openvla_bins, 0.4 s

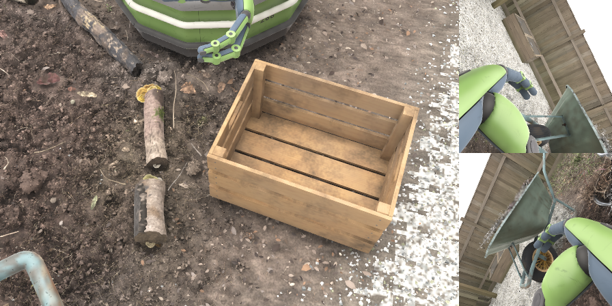R -629 -463 946, 68 62 -39, -72 65 -24, 118, tips 15 -28 141, 23 110 144, 6 110 144. L -73 -215 803, -86 39 -32, -50 -78 39, 118, tips 15 27 141, 23 -110 144, 6 -110 144. Camera 1096, 0 -52 -85

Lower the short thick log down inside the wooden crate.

128 128 128 128 128 128 255 128 128 128 128 128 128 128 128 128 123 138 139 131 131 126 255 128 128 128 128 129 128 128 129 128
